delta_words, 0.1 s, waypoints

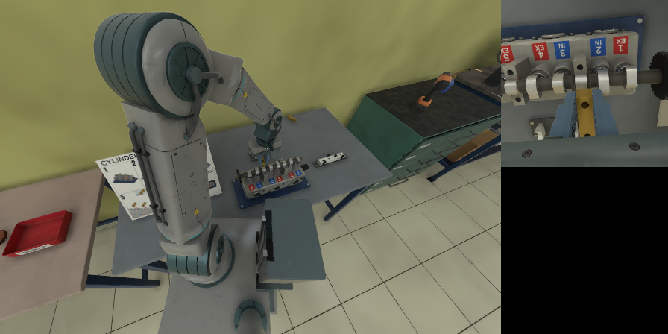R 53 548 423, 0 100 1, -94 1 -34, 17. Base. Head -89 54. Camera 766, 0 81 58, 100 0 0

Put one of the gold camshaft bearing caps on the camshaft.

R right 14 down 6 near 22 tipaway 0 close 17 B500500500 E505499
